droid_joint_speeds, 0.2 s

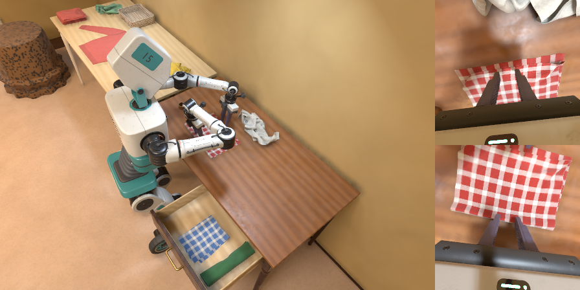R joints 88 14 -95 115 -105 87 95, 368 5 844, 20 2 -98, 12 -99 1, 38. L joints 86 -4 -93 34 -83 93 41, 559 28 830, -18 -1 -98, 5 -100 0, 38. Torso joints 307. Base. Camera -144 -1018 2118, 34 54 -77, 87 -50 3

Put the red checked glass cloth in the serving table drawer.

[-0.11, -0.02, -0.08, -0.02, -0.15, -0.06, 0.16, 0.71, -0.10, -0.07, -0.04, -0.12, -0.03, -0.10, 0.08, 0.70, 0.000, 0.000, 0.000, 0.00]
